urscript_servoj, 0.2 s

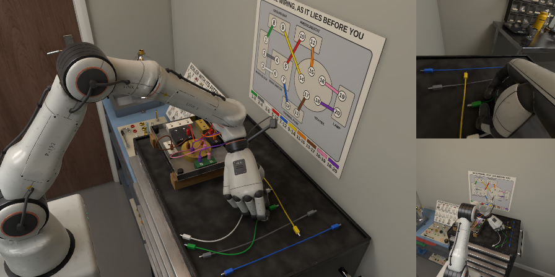R joints -4 31 96 -72 83 135, 656 -144 0, 34 -25 -91, -53 -84 4, 4, tips 24 49 154, 25 85 157, 9 62 97, -14 58 86, -31 57 78. Torso joints 527. Base. Camera 238 -651 740, 34 72 -60, 91 -42 0
servoj([-0.0754, 0.5371, 1.6839, -1.2617, 1.4476, 2.3636])
rq_move(248)
set_thumb([0.024, 0.049, 0.154])
set_index([0.025, 0.085, 0.157])
set_middle([0.009, 0.062, 0.097])
set_ring([-0.014, 0.058, 0.086])
set_little([-0.031, 0.057, 0.078])
set_torso([0.527])
set_base([0.000, 0.000, 0.0000])

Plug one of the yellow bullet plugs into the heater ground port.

rq_move(246)
set_middle([0.009, 0.064, 0.100])
set_ring([-0.014, 0.056, 0.091])
set_little([-0.029, 0.055, 0.082])
set_base([0.000, 0.000, -0.0002])
